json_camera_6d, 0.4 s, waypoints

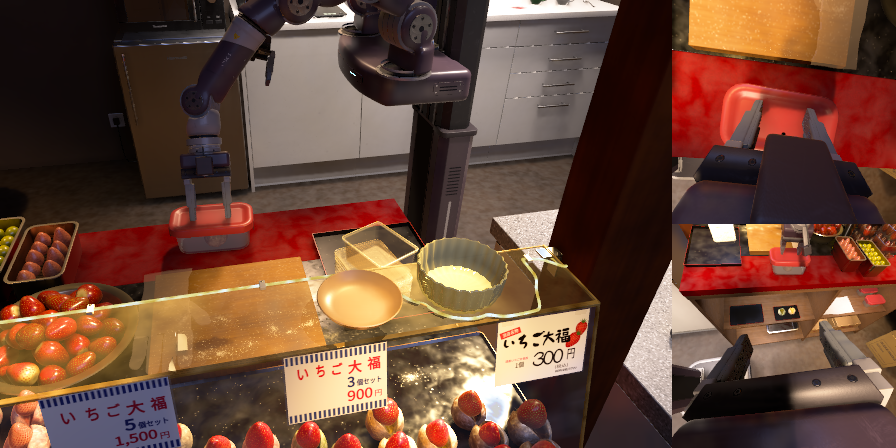R -230 -391 1366, -4 94 -34, -95 -14 -27, 94. L -256 -21 1064, 7 99 10, -99 8 -15, 59. Camera 654, 1 -83 -55
{"right": {"position": [-0.230, -0.391, 1.366], "rotation": [0.305, -0.316, -0.898, -0.951, -0.143, -0.273], "gripper": 0.094}, "left": {"position": [-0.256, -0.021, 1.064], "rotation": [0.153, 0.092, -0.984, -0.986, 0.080, -0.146], "gripper": 0.059}}

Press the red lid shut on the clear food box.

{"right": {"position": [-0.234, -0.388, 1.364], "rotation": [0.303, -0.314, -0.900, -0.952, -0.140, -0.272], "gripper": 0.094}, "left": {"position": [-0.259, -0.053, 1.052], "rotation": [0.150, 0.104, -0.983, -0.986, 0.084, -0.142], "gripper": 0.066}}
